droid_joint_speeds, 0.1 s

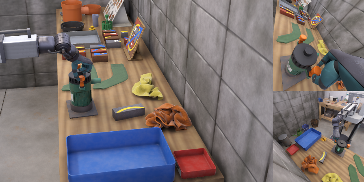R joints -14 91 113 25 -64 -45, 680 238 213, 0 -1 -100, 60 80 -1, 7, tips 15 27 122, 15 66 123, 7 32 71, -8 28 65, -17 31 57. Torso joints 699. Base. Camera 981 -1387 990, -2 89 -46, 100 3 1

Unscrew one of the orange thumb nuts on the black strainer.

[0.11, -0.01, 0.213, 0.50, -1.18, -1.86, 1.00, 0.000, 0.000, 0.000, 0.000, 0.000, 0.000, 0.000, 0.000, 0.000, 0.000, 0.000, 0.000, 0.000, 0.000, 0.000, 0.000, 0.000, 0.000, 0.00]
